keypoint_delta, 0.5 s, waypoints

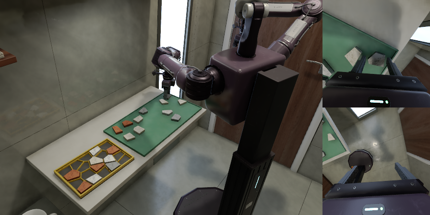R 490 595 1459, 0 100 0, 83 0 56, 110. L 68 877 1436, 0 100 0, 29 0 96, 61. Base. Camera 908, 2 56 83, 100 -3 0

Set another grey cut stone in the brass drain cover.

R500500500500500500500500500 L500500500494501481506500520 B500500500
